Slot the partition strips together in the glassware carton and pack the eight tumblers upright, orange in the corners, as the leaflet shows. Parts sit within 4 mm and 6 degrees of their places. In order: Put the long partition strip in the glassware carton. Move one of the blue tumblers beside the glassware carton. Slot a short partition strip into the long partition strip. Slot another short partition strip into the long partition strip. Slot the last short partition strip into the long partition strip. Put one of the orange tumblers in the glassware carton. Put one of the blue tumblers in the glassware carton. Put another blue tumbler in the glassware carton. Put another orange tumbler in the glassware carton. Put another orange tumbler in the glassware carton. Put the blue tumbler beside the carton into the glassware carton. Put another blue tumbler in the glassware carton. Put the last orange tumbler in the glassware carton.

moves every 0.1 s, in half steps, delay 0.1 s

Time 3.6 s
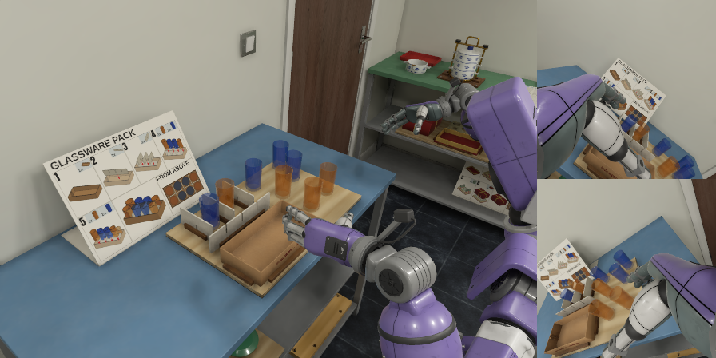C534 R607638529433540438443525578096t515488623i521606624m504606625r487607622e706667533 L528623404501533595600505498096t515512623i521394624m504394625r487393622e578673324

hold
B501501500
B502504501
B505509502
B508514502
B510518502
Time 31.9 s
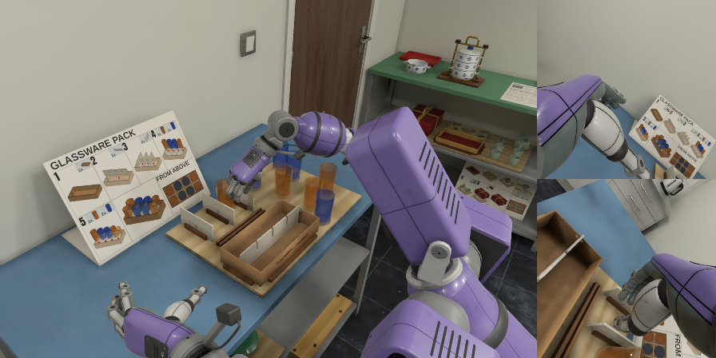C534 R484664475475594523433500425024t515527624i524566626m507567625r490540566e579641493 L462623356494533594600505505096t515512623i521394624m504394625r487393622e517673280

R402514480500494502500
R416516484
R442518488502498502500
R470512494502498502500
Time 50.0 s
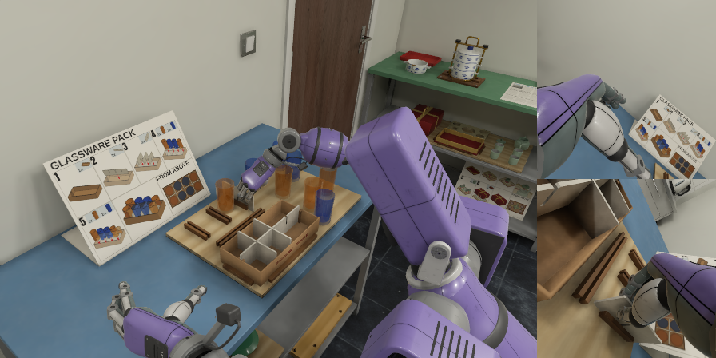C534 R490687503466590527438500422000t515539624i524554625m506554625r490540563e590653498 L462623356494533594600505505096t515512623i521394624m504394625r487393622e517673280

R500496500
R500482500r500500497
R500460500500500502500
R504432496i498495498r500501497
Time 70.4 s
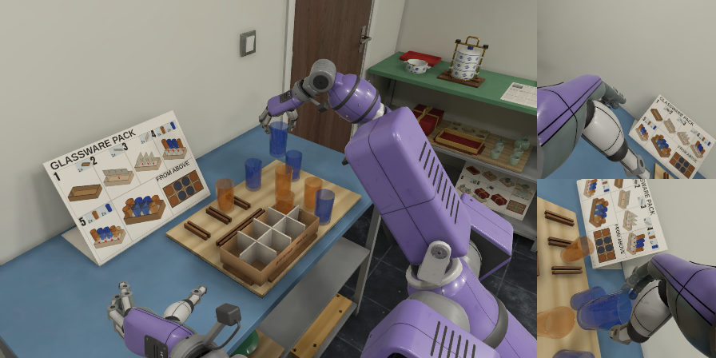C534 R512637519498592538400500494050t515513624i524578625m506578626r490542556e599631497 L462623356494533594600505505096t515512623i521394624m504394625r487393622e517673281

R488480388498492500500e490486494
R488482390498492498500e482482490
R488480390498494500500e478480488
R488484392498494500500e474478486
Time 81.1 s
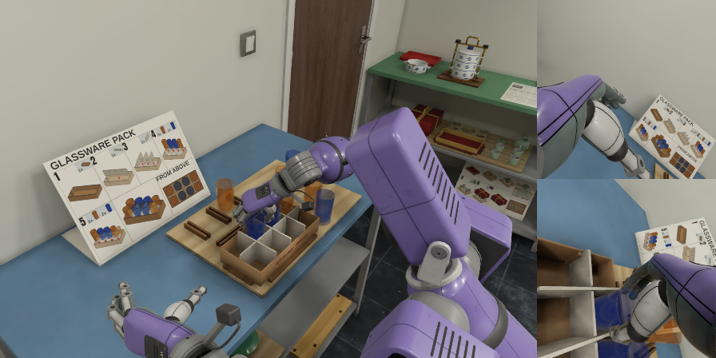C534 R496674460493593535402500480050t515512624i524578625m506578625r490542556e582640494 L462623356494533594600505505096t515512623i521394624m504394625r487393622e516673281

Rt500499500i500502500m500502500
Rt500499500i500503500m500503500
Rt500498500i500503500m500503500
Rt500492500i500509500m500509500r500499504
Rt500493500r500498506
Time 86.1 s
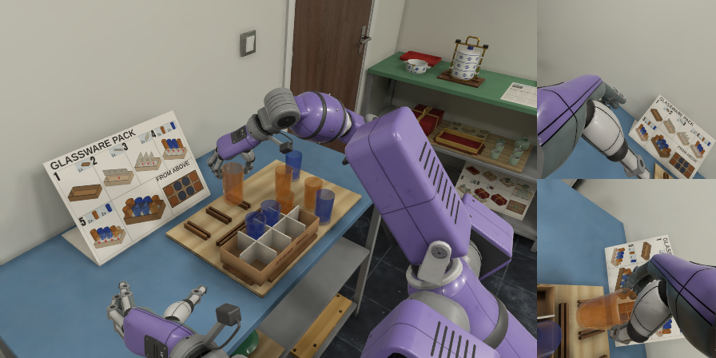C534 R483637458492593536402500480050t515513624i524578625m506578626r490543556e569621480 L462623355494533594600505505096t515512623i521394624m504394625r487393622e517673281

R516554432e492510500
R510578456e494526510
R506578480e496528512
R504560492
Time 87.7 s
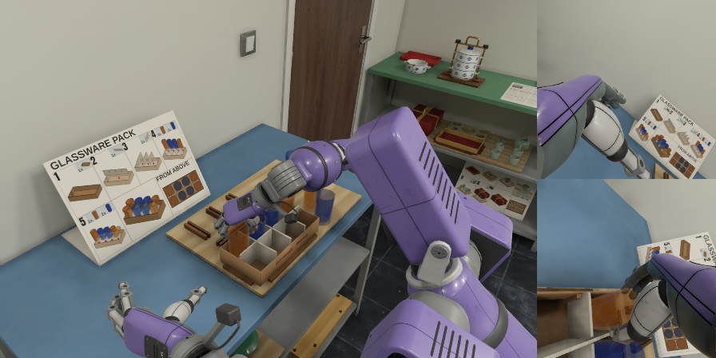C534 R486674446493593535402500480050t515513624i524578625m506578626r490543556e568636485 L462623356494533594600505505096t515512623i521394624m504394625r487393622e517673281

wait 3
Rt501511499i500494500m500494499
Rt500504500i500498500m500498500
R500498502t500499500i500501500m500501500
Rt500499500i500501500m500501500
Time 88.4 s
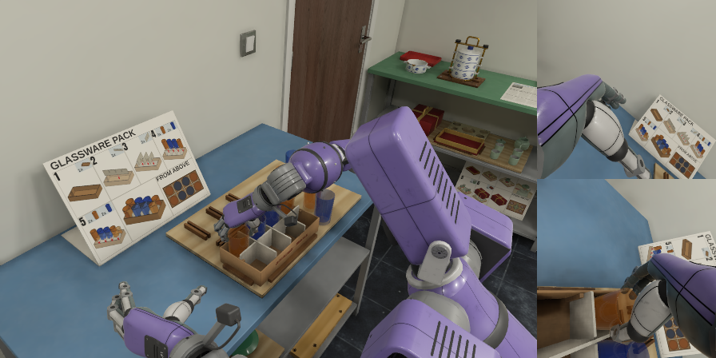C534 R486674446493593535402500480051t515512625i524579626m506578626r490543556e568636486 L462623356494533594600505505096t515512623i521394624m504394625r487393622e517673281

Rt500498500i500502500m500502500
Rt500498500i500503500m500502500
Rt500495500i500506500m500507500r500499502
Rt500494500i500508500m500509500r500499505
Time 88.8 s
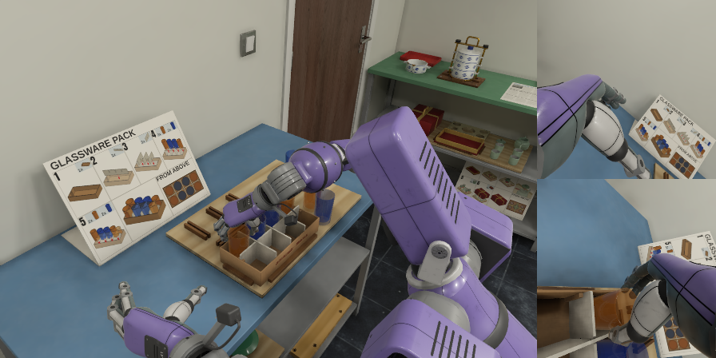C534 R486674447493593535402500480056t515510625i524582626m506581626r490543556e568636486 L462623356494533594600505505096t515512623i521394624m504394625r487393622e517673281

Rr500498506
Rr500498506
R500484498r500499505
R500462500
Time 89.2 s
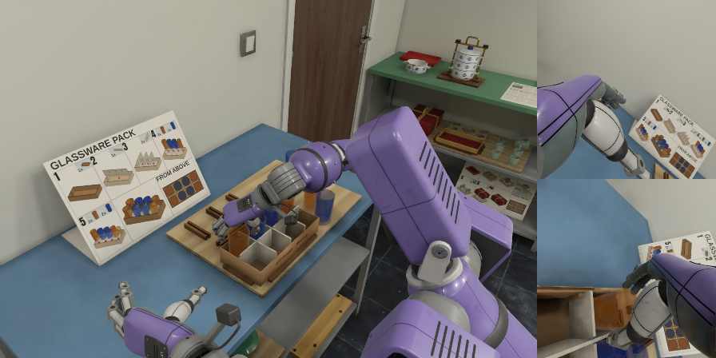C534 R486674447493593535402500480069t515505625i524589626m506589626r490540563e568635486 L462623356494533594600505505096t515512623i521394624m504394625r487393622e517673281

R514444514r500500502
R534440536498500500500
R552448556r500500501
R564468570498500498500e576494538
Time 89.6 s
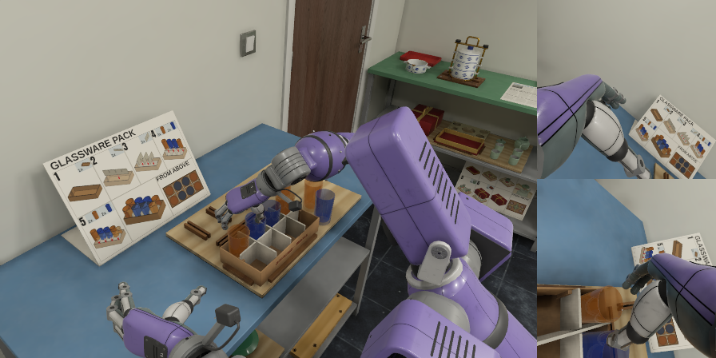C534 R489664450492593535402500480070t515504625i524589626m506589626r490540565e572632487 L462623355494533594600505505096t515512623i521394624m504394625r487393622e517673281

R570482576496500498500
R570490576
R572496578498502498500
R570498576498502498500
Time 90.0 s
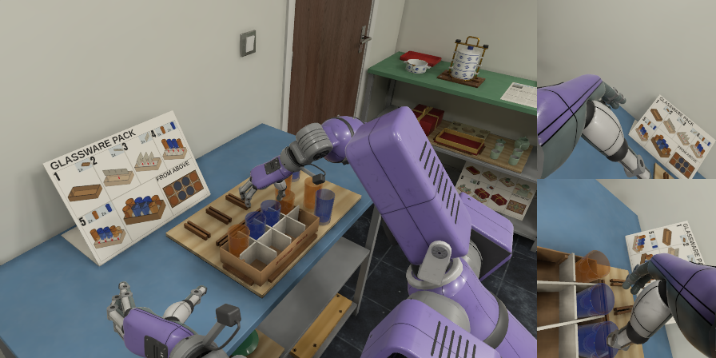C534 R504659466493594533402499480070t515504625i524589626m506589626r490540566e591633496 L462623355494533594600505505096t515512623i521394624m504394625r487393622e517673281

R572500578498500498500e594518518
R572500578498500498500
R570502578496500498500
R570506576
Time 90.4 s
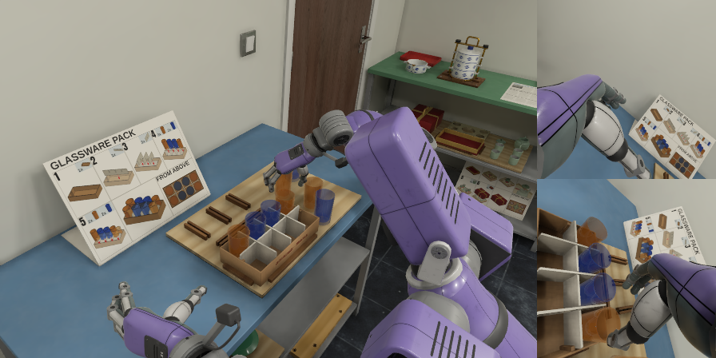C534 R521659485493595531402500480070t515504625i524589626m506589626r490540566e615640500 L462623356494533594600505505096t515512623i521394624m504394625r487393622e517673281

R570512576
R570516576498500498500
R558524564
R538532544498500500500
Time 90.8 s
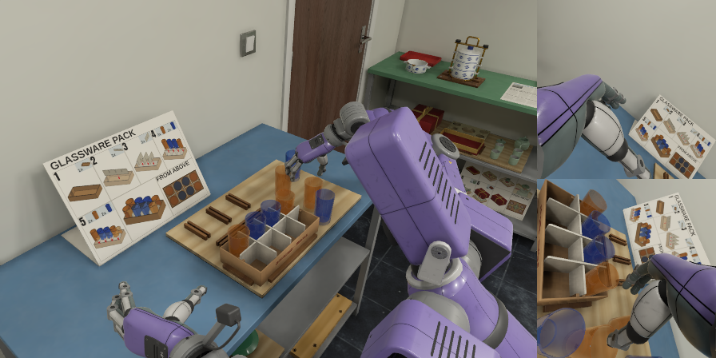C534 R536662501494595529402500480070t515504625i524589626m506589626r490540566e631646499 L462623356494533594600505505096t515512623i521394624m504394625r487393622e517673281

R520526524
R508512508
hold
hold
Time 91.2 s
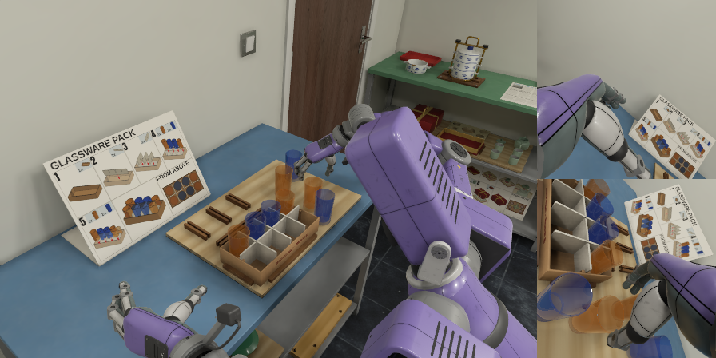C534 R540666505494596529402500480070t515504625i524589626m506589626r490540566e634648498 L462623356494533594600505505096t515512623i521394624m504394625r487393622e517673281

R500504500
R500524502t500505500i500496500m500495500
R500546502
R500546502m500495499
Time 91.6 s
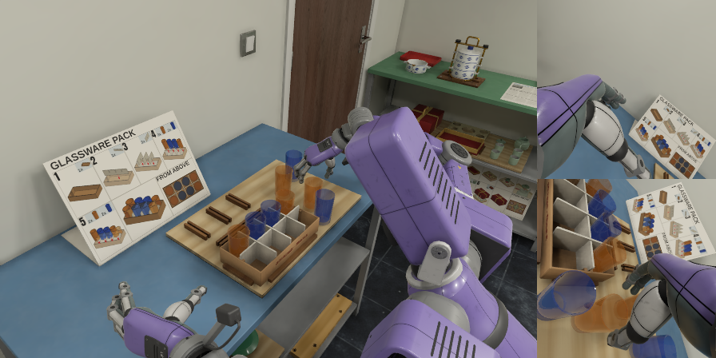C534 R540670505494596529402500480065t515506625i524587626m506587626r490540566e635648498 L462623355494533594600505505096t515512623i521394624m504394625r487393622e517673281

R500532502t500504500i500496500m500495499
R502516500t500504500i500496500m500495500
Rt500504500i500496500m500495500
R500500500t500504500i500495500m500495500
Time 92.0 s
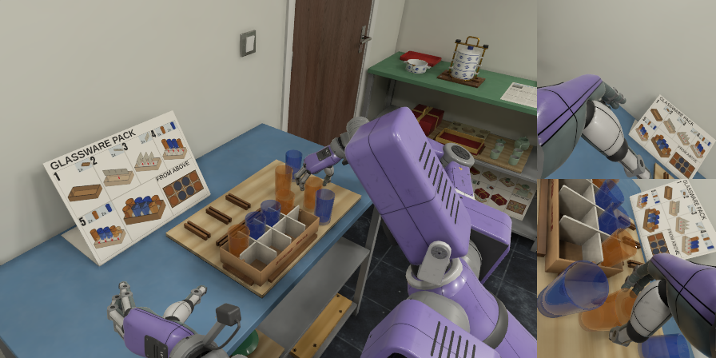C534 R541675506494596529402500480054t515512625i524581626m506580625r490540566e637650497 L462623356494533594600505505096t515512623i521394624m504394625r487393622e517673281

Rt500499500i500495500m500498500
Ri500495500m500500499
Rt500503500i499499500m500499500
Rt500510499i499498499m500496499r500500498
Rt501516498i499495499m500493499r500500497
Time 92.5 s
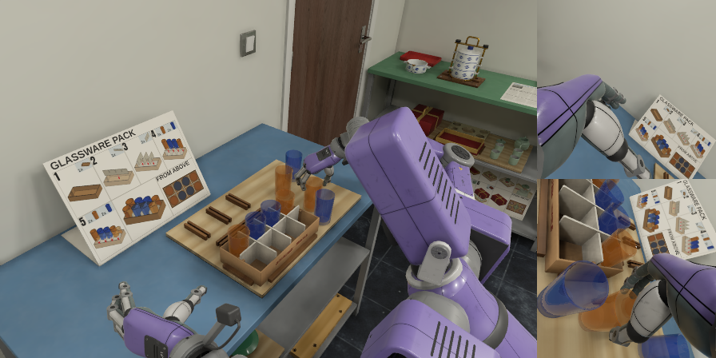C534 R540675506494596529402500480053t515511625i524578626m506579625r490540566e637650497 L462623356494533594600505505096t515512623i521394624m504394625r487393622e517673281

R500496500t501515498i499493499m500493498
R500476500t501515498i499491499m500491498r500500497
R500450498r500500497
R498422496
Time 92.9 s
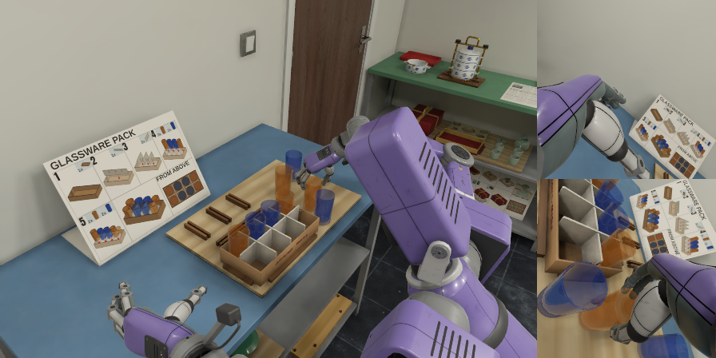C534 R540672506494596529402500480050t515513624i524578625m506578625r490540562e636649498 L462623356494533594600505505096t515512623i521394624m504394625r487393622e517673281

R498402494t500515498r500500497e464468506
R496396490e460462506
R494394480e456456504
R486410456i500492499r500501498e446460504
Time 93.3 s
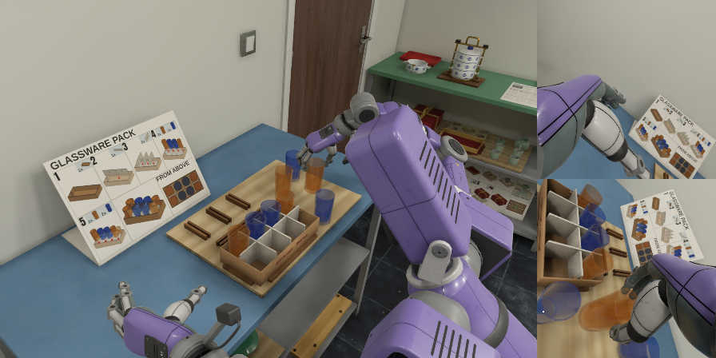C534 R540651504494596529402500480050t515513624i524578625m506578625r490540559e628641499 L462623356494533594600505505096t515512623i521394624m504394625r487393622e517673281

R478428434e438470504
R472442418e438466500
R470456414r500501499e446458494
R474482416e456470494
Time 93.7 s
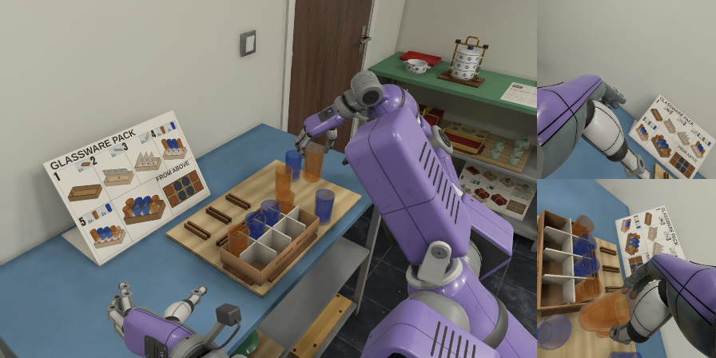C534 R536638492494596529402500480050t515513624i524578625m506578625r490541557e618636499 L462623356494533594600505505096t515512623i521394624m504394625r487393622e517673281

R480520432e474492498
R486562456r500501499
R492590480
R498586494
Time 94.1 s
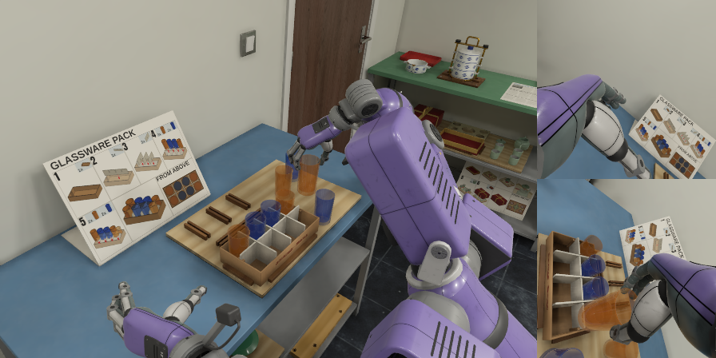C534 R531641477494595529402500480050t515513624i524578625m506578625r490542556e612634499 L462623355494533594600505505096t515512623i521394624m504394625r487393622e517673281

R500564498
R502536498
hold
hold
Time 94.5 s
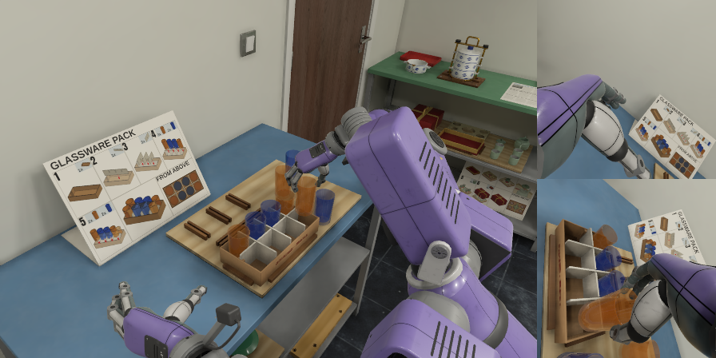C534 R531656476494596529402500480050t515513624i524578625m506578625r490543556e616640500 L462623356494533594600505505096t515512623i521394624m504394625r487393622e517673281

hold
R500528502
R500558502
R500574502
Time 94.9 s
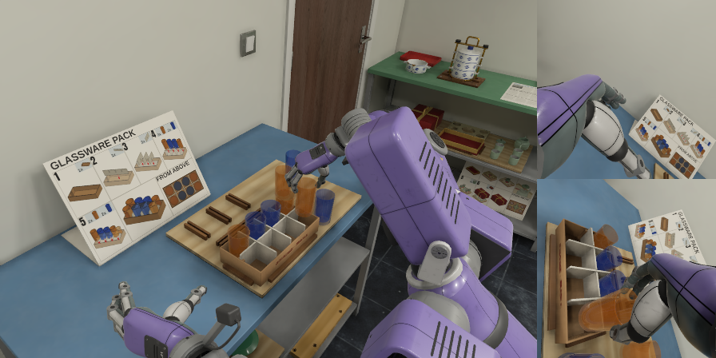C534 R531658476494596529402500480050t515513624i524578625m506578625r490543556e617641500 L462623355494533594600505505096t515512623i521394624m504394625r487393622e517673281

R500572500e520522500
R500554498e514512500
R500532498e508508500
R500516500e504504500
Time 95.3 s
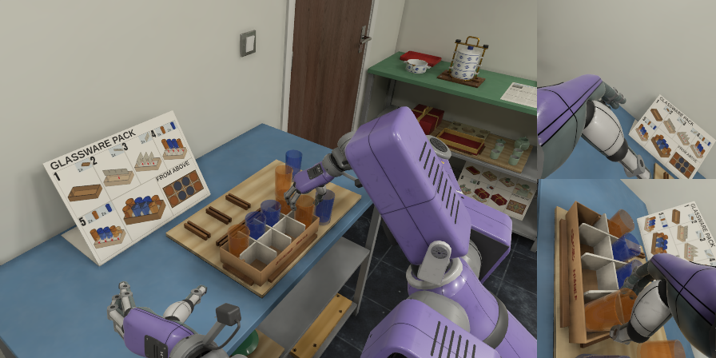C534 R531673476494596529402500480050t515513624i524578625m506578625r490543556e621646501 L462623356494533594600505505096t515512623i521394624m504394625r487393622e517673281

hold
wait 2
Rt501508500i499496500m500496500
R500498500t501500500i500499500m500499500
Rt500499500i500501500m500501500
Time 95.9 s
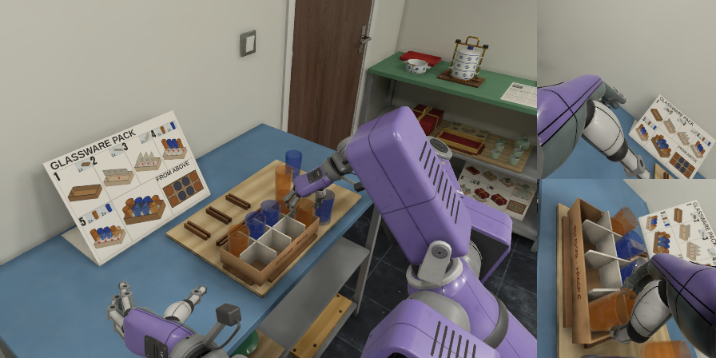C534 R531674476494596529402500480050t515513624i524578625m506578625r490543556e622646501 L462623356494533594600505505096t515512623i521394624m504394625r487393622e517673281

Rt500499500i500502500m500502500
Rt499499500i500503500m500503500
Rt499498500i500503500m500503500
Rt500493500i500509500m500508500r500499504
Rt500494500m500508500r500498506
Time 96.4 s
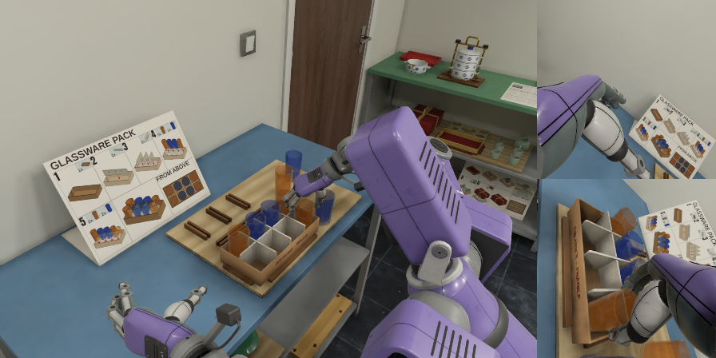C534 R531674476494596529402500480059t515509624i524583626m506583625r490543557e621646501 L462623356494533594600505505096t515512623i521394624m504394625r487393622e517673281

R500486500500504500500t500496500r500497507
R500462500500510500500r500499505
R510448508500518500500i499500500r500500504
R528450524500528500500
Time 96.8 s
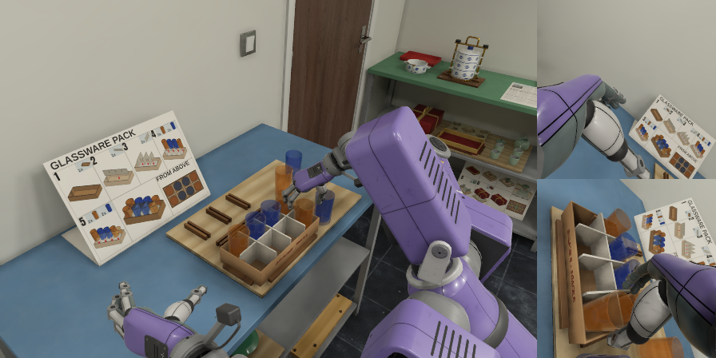C534 R531668477496596529401500487069t515505624i524589626m507589625r490540564e620644501 L462623355494533594600505505096t515512623i521394624m504394625r487393622e517673281

R544466540500536498500r500500502
R554484550500538498500
R554502548500534500500
R546516540502528500500
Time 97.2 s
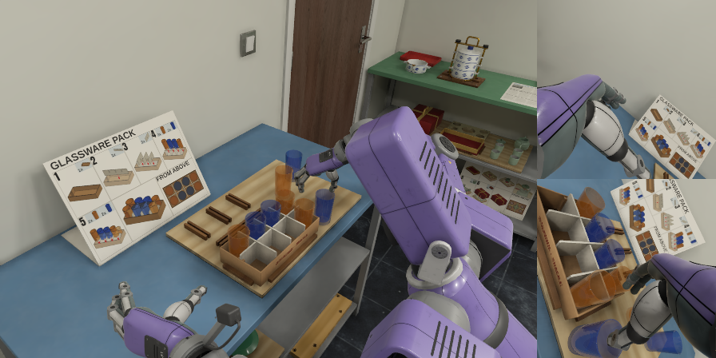C534 R541663485503596529401500510069t515505624i523589626m506589625r490540566e625644500 L462623356494533594600505505096t515512623i521394624m504394625r487393622e517673281

R530518528502518498500
R514510512500508498500
R502502502500502500500
hold
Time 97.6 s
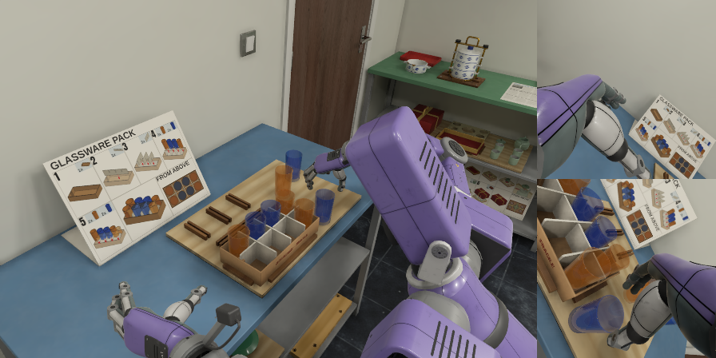C534 R547666490506596529402500522069t515505624i523589626m506589625r490540566e632646499 L462623356494533594600505505096t515512623i521394624m504394625r487393622e517673281

hold
R502526500t500505500i500496500m500495500
R502548500
R502546500i500496500m500495500
R502532498t500504500i500496500m500495500
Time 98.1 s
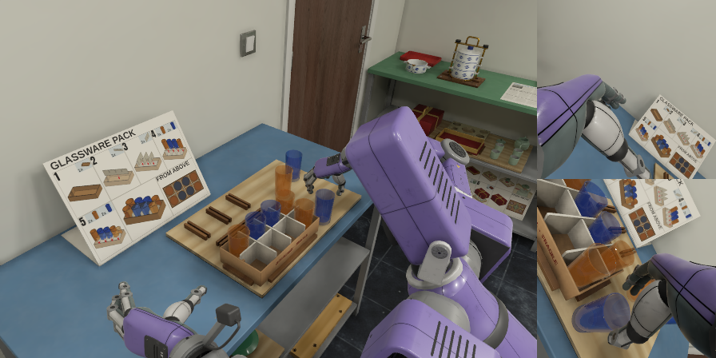C534 R547672490507596529402500522061t515509624i523585626m506585625r490540566e634648498 L462623356494533594600505505096t515512623i521394624m504394625r487393622e517673281

R502516500t500504500i500495500m500495500
Rt500504500m500495500
Rt500504500i500495500m500495500
Rt500499500i500495500m500498500
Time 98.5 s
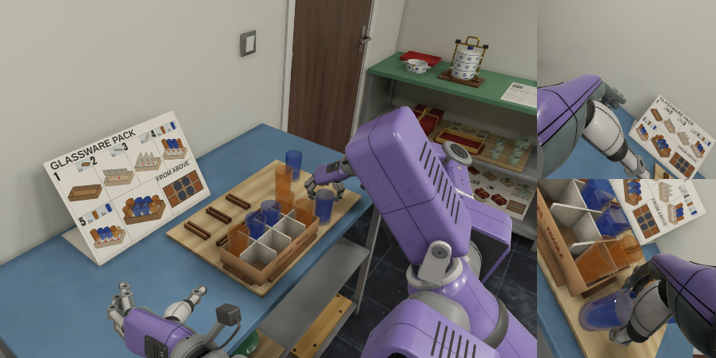C534 R547675490506596529402500522053t515512624i523580626m506579626r490540566e635649498 L462623356494533594600505505096t515512623i521394624m504394625r487393622e517673281

Ri500495500m500500499
Rt500504500i500499500m500498500
Rt501512499i500498499m500495499r500500498
Rt501517498i500495499m500493499r500500497
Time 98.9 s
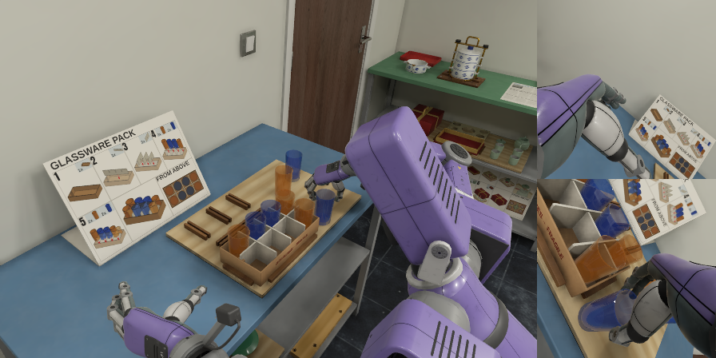C534 R547675490506596529402500522051t515512625i524579626m506578625r490540566e635649498 L462623356494533594600505505096t515512623i521394624m504394625r487393622e517673281

R500496500m500493498
R500476498500496500500t501515498i499492499m500491498r500500497
R498450498500494500500r500500497
R496422496500490500500e480476502
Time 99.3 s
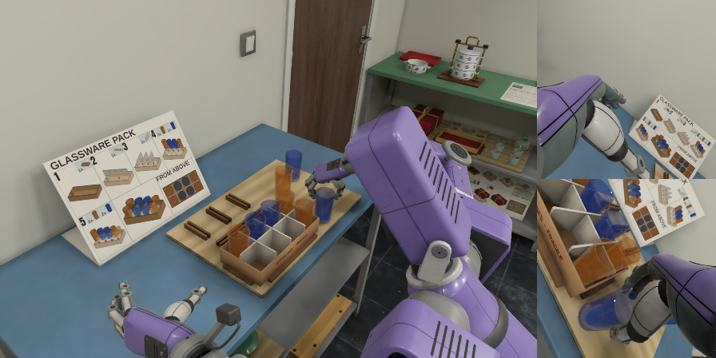C534 R547670489506596529402500519050t515513624i524578625m507578625r490540562e634648498 L462623356494533594600505505096t515512623i521394624m504394625r487393622e517673281

R492400494500486500500r500500497e468464504
R486392486500484500500
R478400476500484500500
R462412460500484500500t500515498r500501498
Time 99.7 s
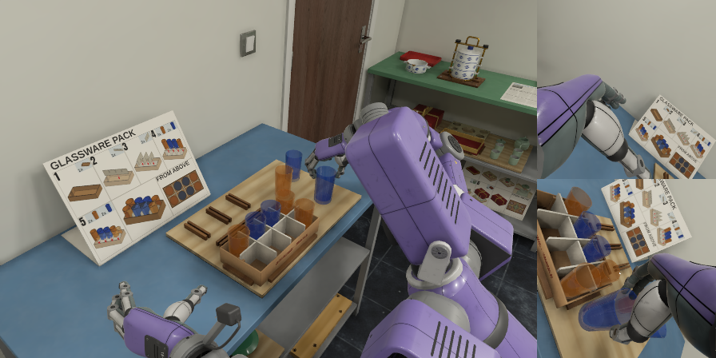C534 R545651487503596529400500510050t515513624i524578625m507578625r490540559e628642499 L462623356494533594600505505096t515512623i521394624m504394625r487393622e517673281

R446430446500484500500
R434442434500484500500
R432458430500484500500r500501498e418452484
R434486432500484500500e432466484
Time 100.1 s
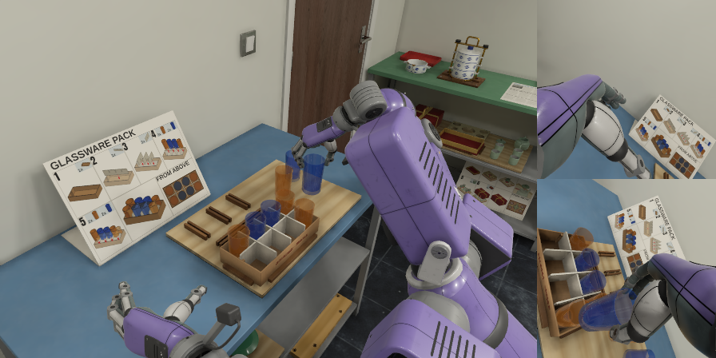C534 R531636473499596529400501496050t515513624i524578625m507578625r490542557e606629497 L462623356494533594600505505096t515512623i521394624m504394625r487393622e517673281

R438518438500484500500
R456558456500484502500
R476586476500486502500
R492586490500488502500
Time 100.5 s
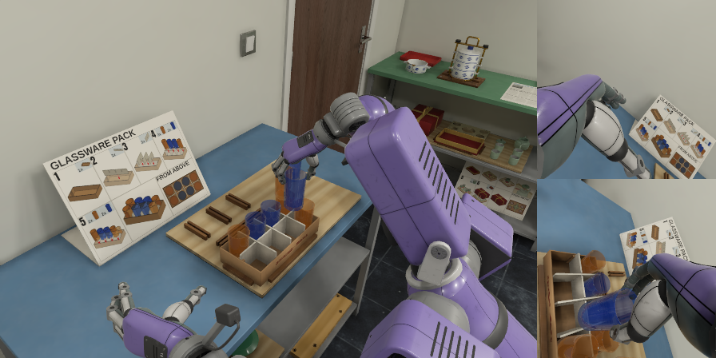C534 R521644463496596529401501485050t515513624i524578625m507578625r490542556e598629496 L462623355494533594600505505096t515512623i521394624m504394625r487393622e517673281

R498566496500490500500
R500536500
hold
hold
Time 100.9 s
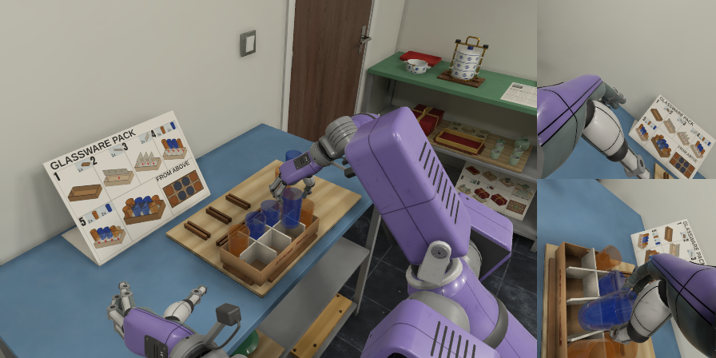C534 R520656463495596529402501480050t515513624i524578625m507578625r490542556e600636499 L462623356494533594600505505096t515512623i521394624m504394625r487393622e517673281

hold
hold
R500528500e510508504
R500560500e514520506
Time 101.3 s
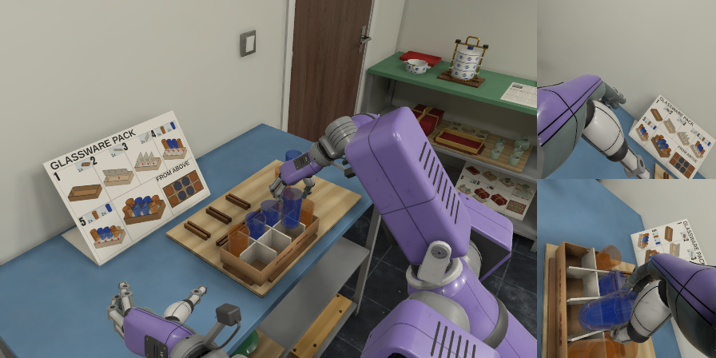C534 R520658463495596529402501480050t515513624i524578625m507578625r490542556e600637499 L462623355494533594600505505096t515512623i521394624m504394625r487393622e517673281

R502576500e518532510
R502570500e514534510
R502554500e510524504
R500534498e504514502
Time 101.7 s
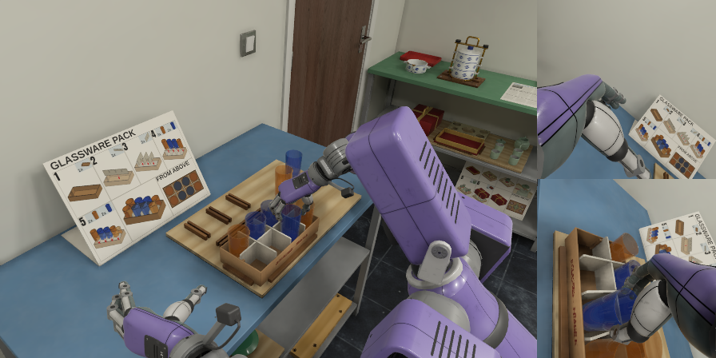C534 R520673463495596529402501480050t515513624i524578625m507578625r490542556e603643500 L462623356494533594600505505096t515512623i521394624m504394625r487393622e517673281

R500514500e504506502
R500504500
hold
hold
Rt500512499i500494500m500494499r500501500
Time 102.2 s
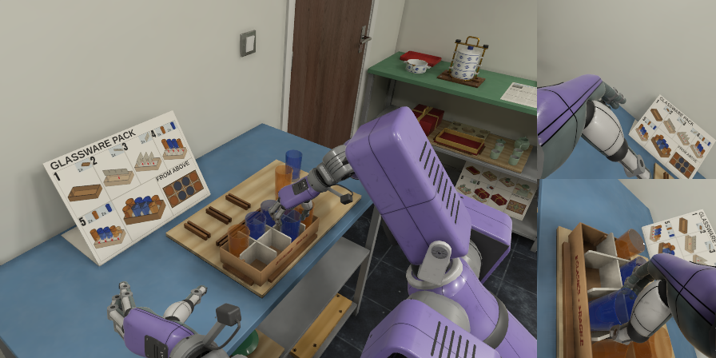C534 R520674463495596529402501480052t515512624i524579625m507579626r490543556e603644500 L462623356494533594600505505096t515512623i521394624m504394625r487393622e517673281

Rt500504500i500498500m500498500r500501500
R500498500t500499500i500501500m500501500r500499500
Rt500499500m500501500r500499500
Rt500498500i500502500m500502500
Rt500498500i500503500m500502500
Rt500495500i500506500m500507500r500500502
Rt500494500i500508500m500509500r500499505
Rr500499505
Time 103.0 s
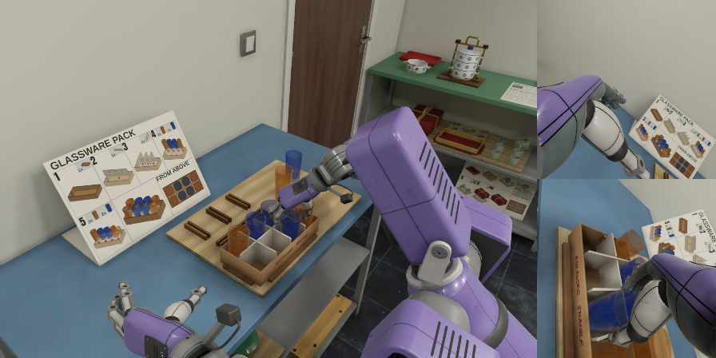C534 R520674463495596529402501480063t515507624i524585625m507586626r490542558e603644500 L462623356494533594600505505096t515512623i521394624m504394625r487393622e517673281

Rr500499506
R500492500r500499505
R500468500r500499504
R500448512r500500503
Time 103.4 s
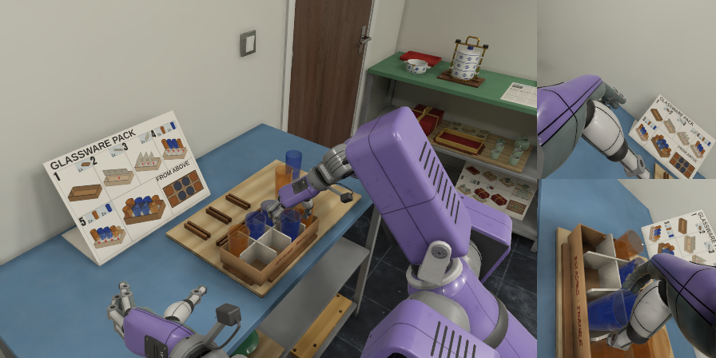C534 R520671463495596529402501480069t515504624i524589625m507589625r490540564e603643500 L462623356494533594600505505096t515512623i521394624m504394625r487393622e517673281

R504442542
R508450572502500502500
R510468594
R510486604502500500500e548506502
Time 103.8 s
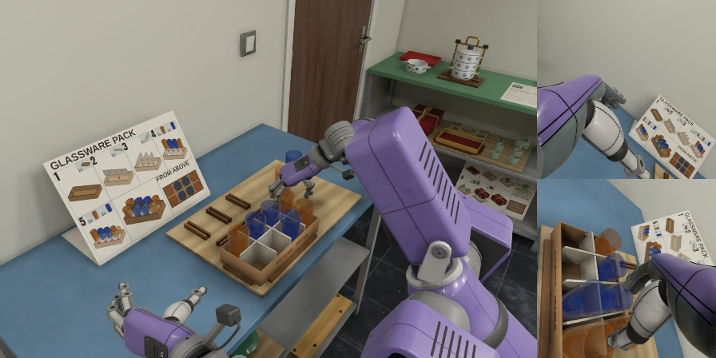C534 R522661477494595530402500480069t515504624i524589625m507589625r490540566e609642501 L462623355494533594600505505096t515512623i521394624m504394625r487393622e517673281

R508496606
R510498604502500500500
R510502606
R510504606504500502500
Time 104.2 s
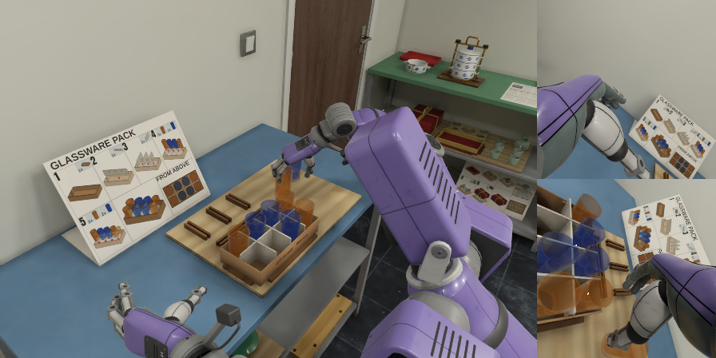C534 R524660500494595530402500480069t515504624i524589625m507589625r490540566e616644501 L462623356494533594600505505096t515512623i521394624m504394625r487393622e517673281

R510508604
R510506606
R510508604504502500500
R508510602e492498502
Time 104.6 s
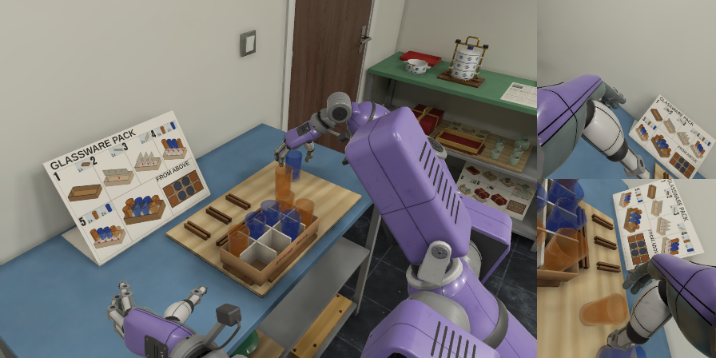C534 R526662520493595531402500480069t515504624i524589625m507589625r490540566e618646501 L462623356494533594600505505096t515512623i521394624m504394625r487393622e517673281

R508512606504500500500e484496502
R508512594e480498500
R506516574
R504514550
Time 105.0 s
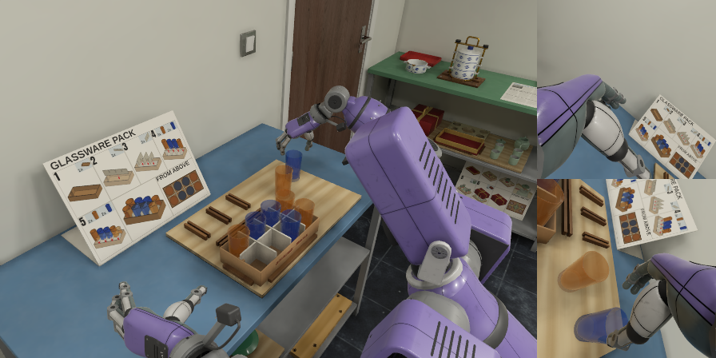C534 R528664542494594533402500480069t515504624i524589625m507589625r490540566e614646501 L462623356494533594600505505096t515512623i521394624m504394625r487393622e517673281

R502510524
hold
hold
R498524500t500502500i500498500m500498500
